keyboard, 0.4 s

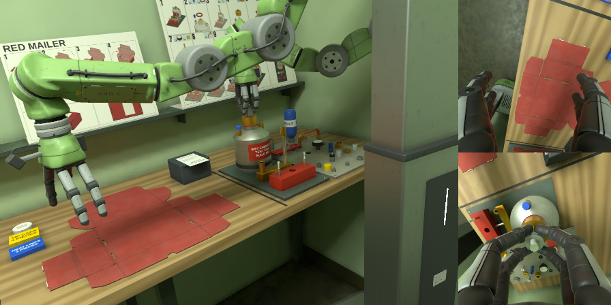R 39 237 1175, 1 100 0, -30 0 95, 2, tips 19 -9 146, 18 9 145, -18 8 146, -18 -9 146. L -345 279 619, 0 100 0, -74 0 68, 126, tips 18 74 147, 18 -74 147, -18 -74 147, -18 74 147. Base. Camera 458, -4 31 95, 99 12 0

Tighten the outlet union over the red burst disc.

R> q1 z2 thumb 2 -10 4 index -1 13 6 middle -1 16 7 ring -1 -14 6
